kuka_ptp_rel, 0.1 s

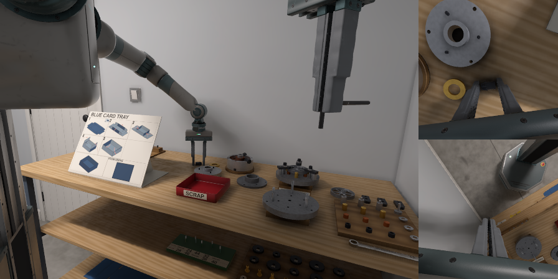R joints 115 71 -104 132 -78 92 -123, 426 -358 371, 0 0 -100, -6 100 0, 4. L joints 78 62 -118 89 83 -52 103, 533 494 16, 0 0 -100, -95 32 0, 40. Torso joints 895. Base. Camera 167 -599 390, 35 91 -21, 93 -36 1

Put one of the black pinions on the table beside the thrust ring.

R: GRIP(0.0)
L: GRIP(45.0)
